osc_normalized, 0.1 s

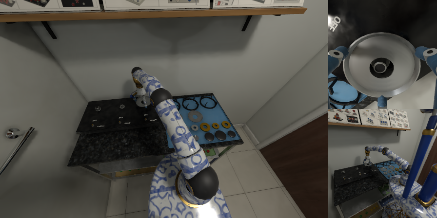R 660 223 128, 1 -1 -100, 97 26 1, 117, tips 0 -68 147, 57 32 147, -57 33 147. Base. Camera 17 141 757, 64 -9 -76, -13 -99 0

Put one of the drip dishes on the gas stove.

[0.005, -0.015, -0.033, 0.000, 0.000, 0.000, -0.44, 0.000, 0.000, 0.000, 0.000, 0.000, 0.000, 0.000, 0.000, 0.000, 0.000, 0.000, 0.000]
